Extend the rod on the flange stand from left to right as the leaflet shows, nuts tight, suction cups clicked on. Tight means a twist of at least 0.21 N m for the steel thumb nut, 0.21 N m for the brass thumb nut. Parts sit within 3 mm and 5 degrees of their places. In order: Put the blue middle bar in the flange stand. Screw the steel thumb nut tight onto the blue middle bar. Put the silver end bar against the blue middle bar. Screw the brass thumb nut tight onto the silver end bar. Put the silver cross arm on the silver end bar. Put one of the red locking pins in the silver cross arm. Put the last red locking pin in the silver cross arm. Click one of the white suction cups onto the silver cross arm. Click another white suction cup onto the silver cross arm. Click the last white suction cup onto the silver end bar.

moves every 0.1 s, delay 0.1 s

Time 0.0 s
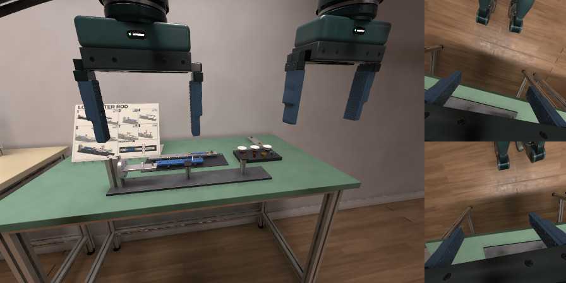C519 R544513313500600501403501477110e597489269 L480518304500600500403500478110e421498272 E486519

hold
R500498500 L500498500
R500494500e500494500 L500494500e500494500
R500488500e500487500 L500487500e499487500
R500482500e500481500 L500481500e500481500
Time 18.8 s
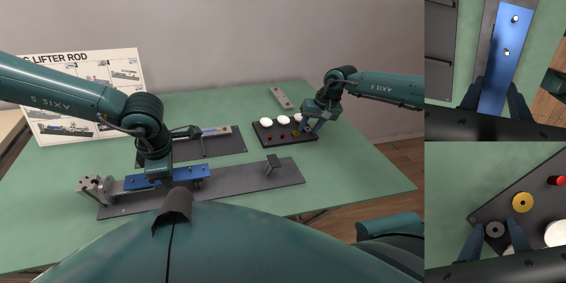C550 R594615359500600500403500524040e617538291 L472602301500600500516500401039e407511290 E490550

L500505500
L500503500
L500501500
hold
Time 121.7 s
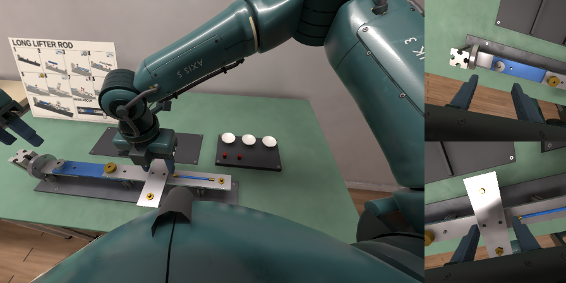C550 R470589306500600501599501488055e542508315 L394573310500600500600500491057e368520240 E490550

R542501525500496500500
R543513525500496500500
R541522525500495500500
R540525524500495500500
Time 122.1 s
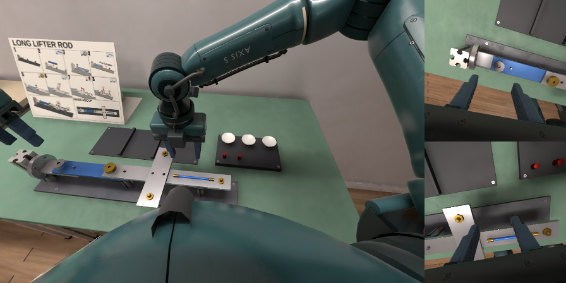C550 R488591316499600501600501494055e560511317 L394573310500600500600500491057e368520240 E490550

R539526523500496499500
R538525522501496499500e529511499
R532522519501497500500e524509498
R525518515500497500500
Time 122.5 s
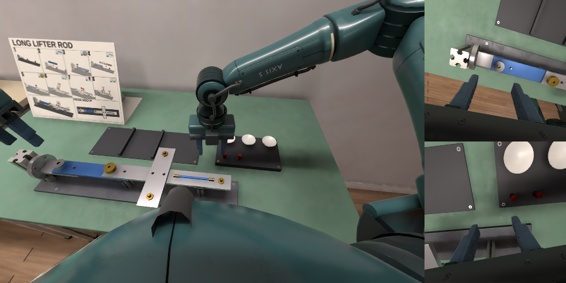C550 R506603327499600501600501501055e573517317 L394573310500600500600500491057e368520240 E490550

R517512511
R511508507
R506503504501500500500
R502501501
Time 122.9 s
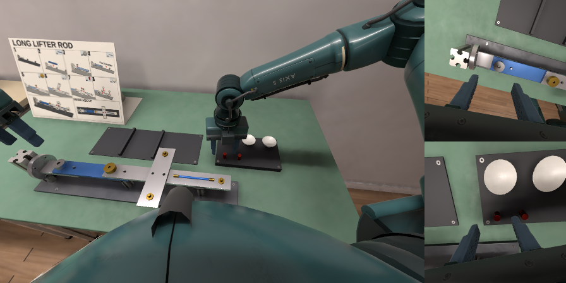C550 R512607330500600501600500503055e577519316 L394573310500600500600500491057e368520240 E490550

hold
hold
hold
R500506501500500500471
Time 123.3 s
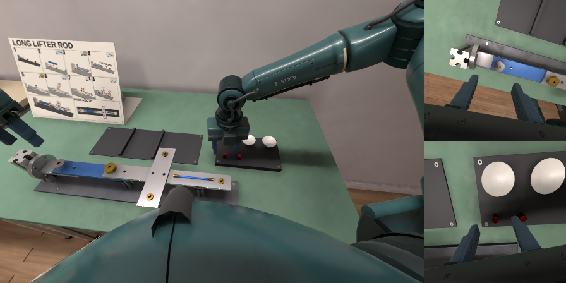C550 R512607330500600501600500503055e577519317 L394573310500600500600500491057e368520240 E490550

R500512502
R500515501
R500515500
R500512500
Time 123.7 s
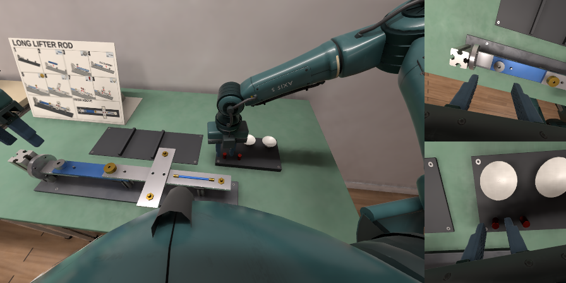C550 R512613331500600501600500503026e576522318 L394573310500600500600500491057e368520240 E490550

R500509500
hold
hold
R500500500
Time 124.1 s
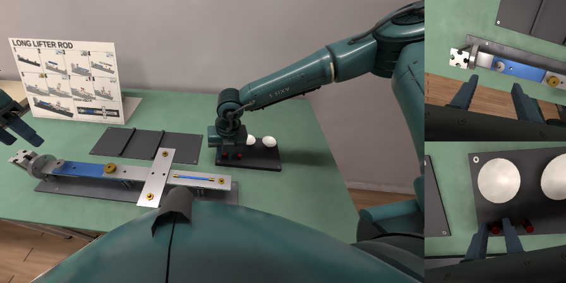C550 R512615331500600501600500503026e576524318 L394573310500600500600500491057e368520240 E490550

hold
R500500500500499500475
hold
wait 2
R500499500
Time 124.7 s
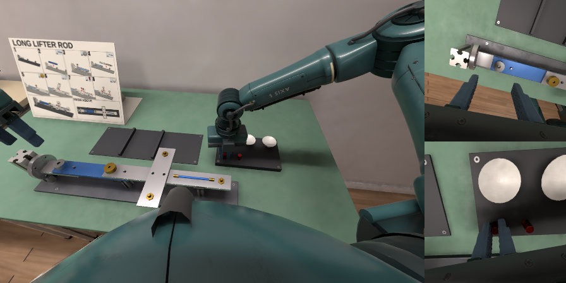C550 R512615331500600501600500504011e576524318 L394573310500600500600500491057e368520240 E490550

R500495500
R500490500
R500486500
R498484499500499499500
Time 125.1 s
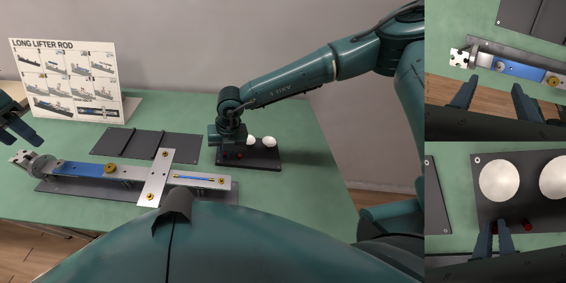C550 R512612331499600501600500504011e577522317 L394573310500600500600500491057e368520240 E490550

R491481494499495499500
R481477489499490500500
R471475483500486500500e478485501
R463475478500484500500e470483501
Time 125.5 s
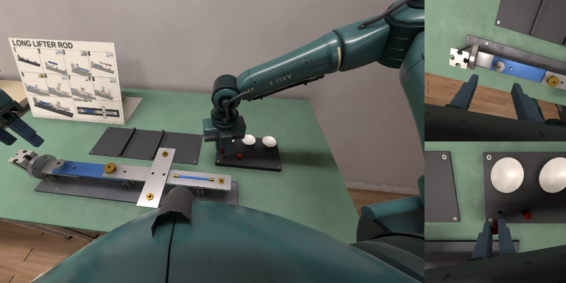C550 R506604327500600501599500514011e572517317 L394573310500600500600500491057e368520240 E490550

R460475476500483500500e466487501
R459475476500483500500
R460476476500484500500
R460477475500484500500
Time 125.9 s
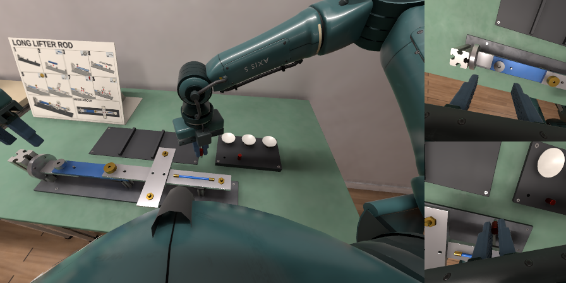C550 R489593317500600501592499538011e556511318 L394573310500600500600500491057e368520240 E490550

R459480476500484500500
R460486476500484500500
R465496479499486501500
R471504483499489501500
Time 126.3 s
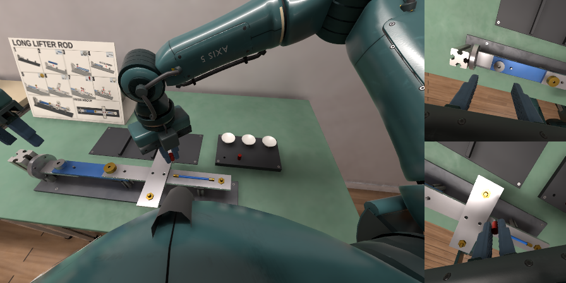C550 R470585306500600501579499561011e541511316 L394573310500600500600500491057e368520240 E490550

R480506488500493501500
R488505492500495500500
R494502497
hold
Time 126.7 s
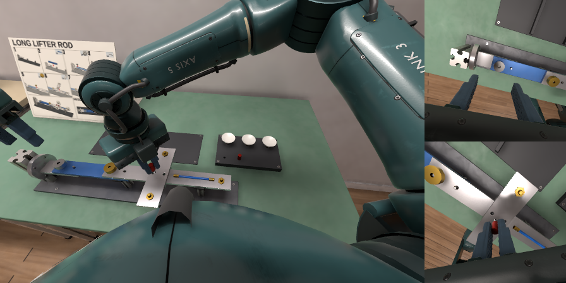C550 R463587303500600500574499567011e534513315 L394573310500600500600500491057e368520240 E490550

R500500500
hold
hold
R499500502
R497501504501500500500
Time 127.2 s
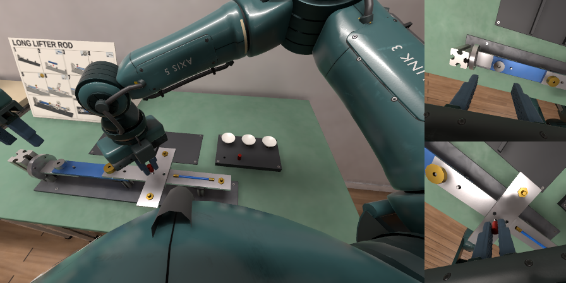C550 R463587303500600501574500567011e534513315 L394573310500600500600500491057e368520240 E490550

R497502504
R497502503
R498503502
R500505501
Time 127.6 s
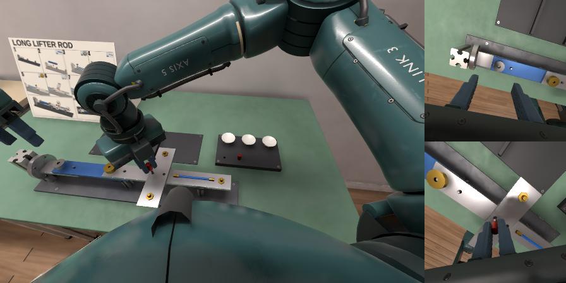C550 R462588304500600501574499567011e533514315 L394573310500600500600500491057e368520240 E490550

R500506501
R500505500
R500505500
R500506500
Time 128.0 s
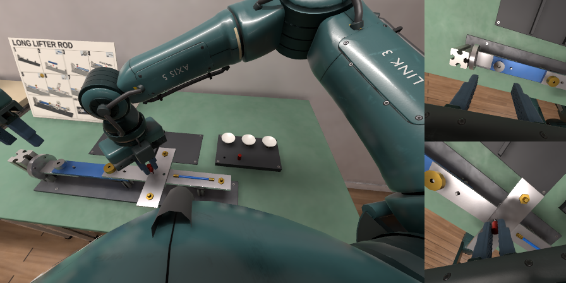C550 R462591305500600501574499567011e532515315 L394573310500600500600500491057e368520240 E490550

R500506500
R500505500
R500505500
R500505500
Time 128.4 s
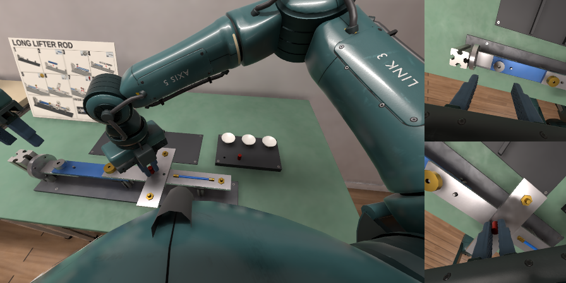C550 R462593305500600501574499567011e532516315 L394573310500600500600500491057e368520240 E490550

hold
hold
hold
R500501500500500501515
hold
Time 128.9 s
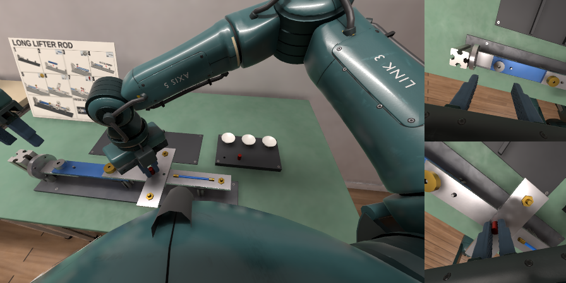C550 R462594305500600501574499567013e532516315 L394573310500600500600500491057e368520240 E490550

R500500500500500500500
hold
R500497500
R500492500
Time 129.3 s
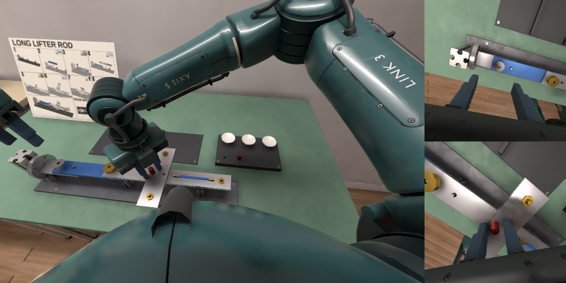C550 R462594305500600501574499567026e532516315 L394573310500600500600500491057e368520240 E490550

R500488500
R501486500
R507486503
R516486507
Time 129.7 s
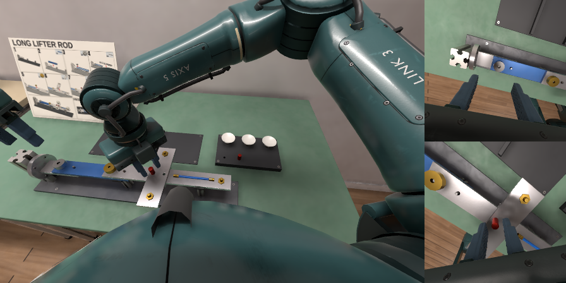C550 R463588305500600501574499567026e534513315 L394573310500600500600500491057e368520240 E490550

R528491512
R539499516e539494506
R545509518e543497505
R546515519e544505505
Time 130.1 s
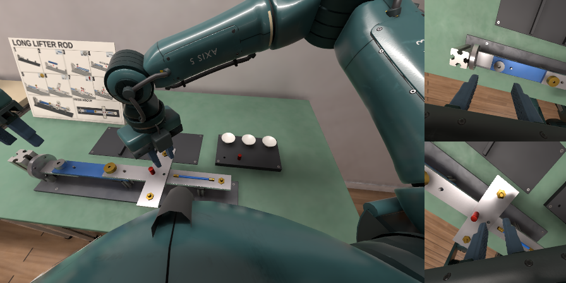C550 R476586310499600501574499567026e550511317 L394573310500600500600500491057e368520240 E490550

R546518519e543508503
R545519519
R544520518
R544520518
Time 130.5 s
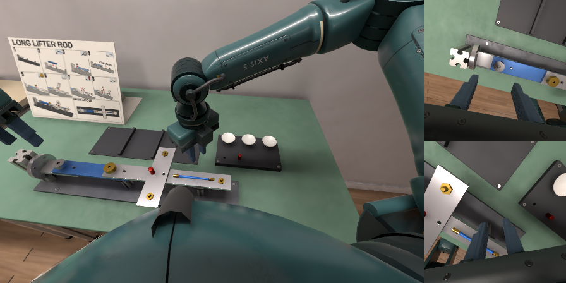C550 R498595319500600501574499567026e568515317 L394573310500600500600500491057e368520240 E490550

R544520518
R543520518
R538519516
R531515513
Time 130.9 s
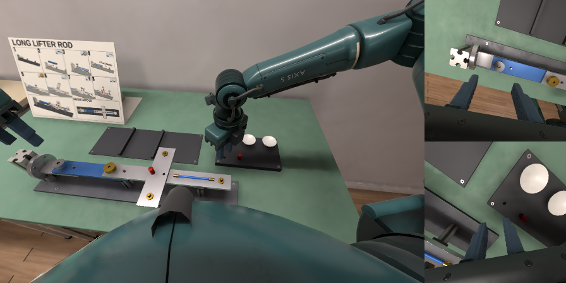C550 R515603325500600501574499567026e585520314 L394573310500600500600500491057e368520240 E490550

R523511510e516504494
R516507507e512501495
R509504504e507501497
Re503501499
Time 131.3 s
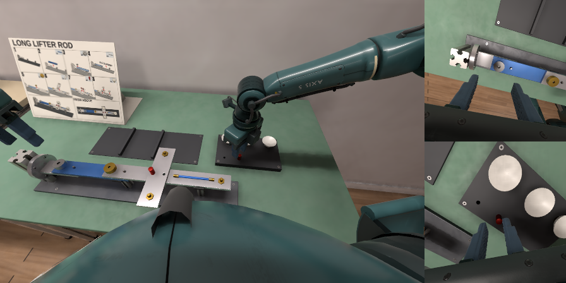C550 R524607329500600501574499567026e590522312 L394573310500600500600500491057e368520240 E490550

hold
hold
R500500500
R500503500
R501509500
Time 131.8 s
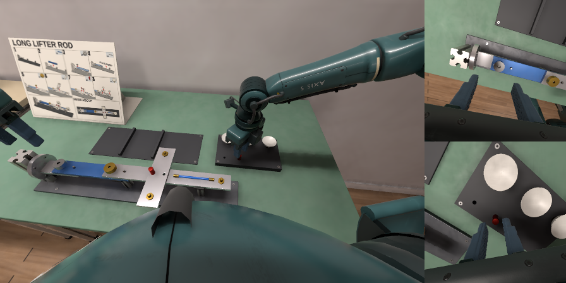C550 R524608329500600501574499567026e590522312 L394573310500600500600500491057e368520240 E490550

R501514500
R500515500
R500513500
R500510500
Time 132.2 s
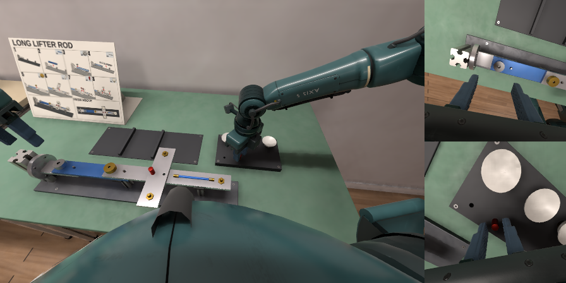C550 R525614329500600501574499567026e589526313 L394573310500600500600500491057e368520240 E490550

R500506500
R500503500
hold
hold
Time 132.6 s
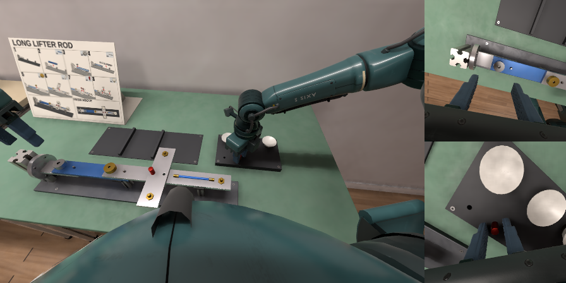C550 R525616329500600501574499567026e589527313 L394573310500600500600500491057e368520240 E490550

hold
R500500500499500500474
hold
hold
hold
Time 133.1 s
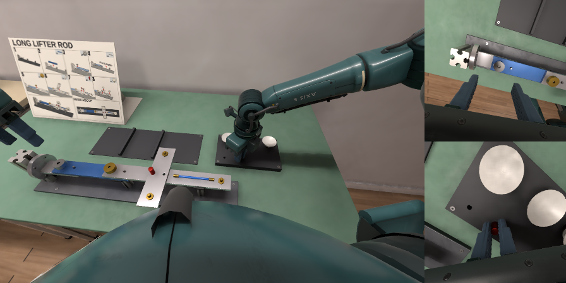C550 R525616329500600500574500567011e589527313 L394573310500600500600500491057e368520240 E490550

hold
hold
R500497500
R500491500
R500486500
